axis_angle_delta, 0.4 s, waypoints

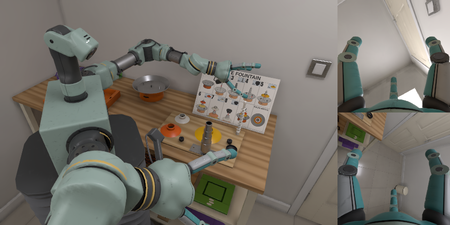R 258 -405 446, 80 19 -57, 46 -81 36, 142, tips 0 -82 147, 71 41 147, -71 41 147. L 702 56 383, 84 -52 -14, 52 85 1, 142, tips 0 82 147, 71 -41 147, -71 -41 147. Camera 103 -636 820, 26 76 -59, 95 -32 0

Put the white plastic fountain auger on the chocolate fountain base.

right position: 0.0 0.0 0.0; rotation: 0.15 0.31 0.94 0.1
left position: 0.0 3.7 -7.5; rotation: 0.99 -0.05 0.13 31.2
